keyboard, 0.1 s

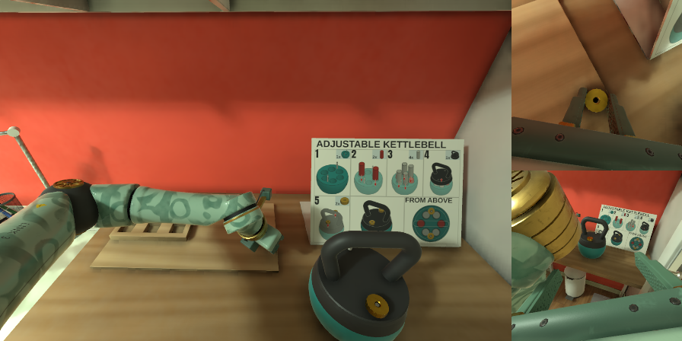R 322 220 -218, -23 19 96, 89 -35 28, 110. L 36 474 404, 32 87 38, 76 0 -65, 31. Base. Head 22 31. Camera 503, 0 52 86, 100 0 0

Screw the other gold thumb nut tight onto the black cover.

L> a1 r1 x16
